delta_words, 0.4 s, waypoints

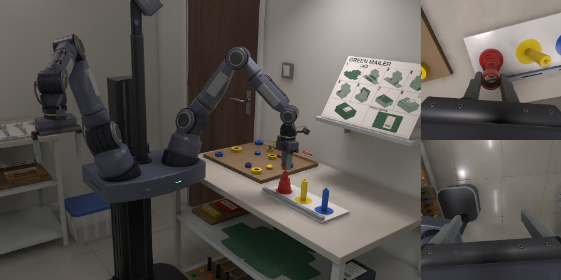R -456 428 1207, 0 100 0, -81 0 -59, 110. L 328 625 1662, 0 100 1, 28 1 -96, 32. Base. Camera 754, 0 30 96, 100 -1 0

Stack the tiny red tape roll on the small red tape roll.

R right 0 tipaway 0 L down 31 near 1 close 10 B500500500
